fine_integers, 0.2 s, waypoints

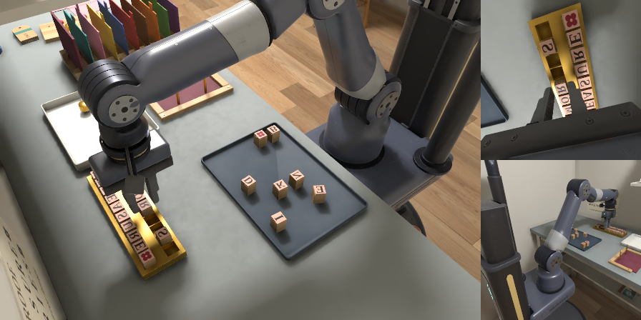R 602 -3 846, 0 0 -100, 100 0 0, 26. Base. Camera 706 424 1390, -39 -55 -74, -82 58 0
60185,-319,84560,-22194,-22178,-40,2609,0,0,0

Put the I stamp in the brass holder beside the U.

59385,541,85280,-22287,-22077,-25,2609,4,2,0
